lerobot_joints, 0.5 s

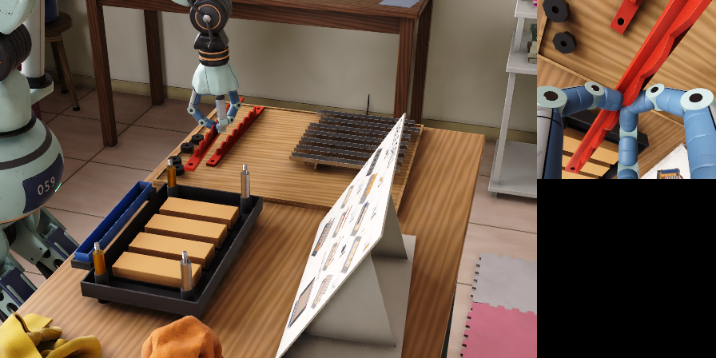R joints -11 16 111 -3 42 9, 421 89 898, 2 1 -100, 100 7 2, 2, tips 0 -11 132, 6 5 131, -4 5 131. Torso joints 211. Base. Camera 1010 -1247 1585, -30 82 -48, 94 33 -1
{"j1.pos": -11.4, "j2.pos": 15.8, "j3.pos": 110.9, "j4.pos": -2.6, "j5.pos": 42.3, "j6.pos": 9.1, "grip.pos": 1, "thumb_x.pos": 0.0, "thumb_y.pos": -11.4, "thumb_z.pos": 131.7, "index_x.pos": 6.4, "index_y.pos": 5.1, "index_z.pos": 131.1, "middle_x.pos": -4.3, "middle_y.pos": 5.0, "middle_z.pos": 131.5, "t1.pos": 210.6, "forward.pos": 0.0, "left.pos": 0.0, "turn_left.pos": 0.0}

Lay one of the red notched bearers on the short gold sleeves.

{"j1.pos": 4.6, "j2.pos": 10.3, "j3.pos": 112.6, "j4.pos": 1.3, "j5.pos": 46.0, "j6.pos": -9.4, "grip.pos": 8, "thumb_x.pos": 0.0, "thumb_y.pos": 6.6, "thumb_z.pos": 116.7, "index_x.pos": -14.5, "index_y.pos": -7.9, "index_z.pos": 108.1, "middle_x.pos": 16.7, "middle_y.pos": -10.0, "middle_z.pos": 106.5, "t1.pos": 210.7, "forward.pos": 0.0, "left.pos": 0.0, "turn_left.pos": 0.0}
